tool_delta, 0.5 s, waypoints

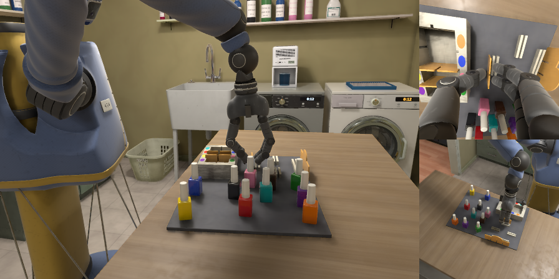R 107 300 820, 9 100 0, 99 -9 -10, 12, tips 0 -18 176, 15 16 178, -15 17 178. Base. Camera 348, -1 29 96, 100 3 0

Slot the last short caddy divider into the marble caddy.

R500500500500500500489t500507500i500493500m500494500 B500500500
